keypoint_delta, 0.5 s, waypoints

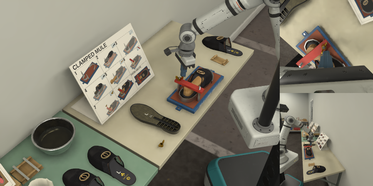R 199 1034 1236, -1 100 0, -34 0 94, 0. Base. Camera 1156, 0 68 73, 100 0 0

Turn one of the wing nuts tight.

R474500468503501496500501505
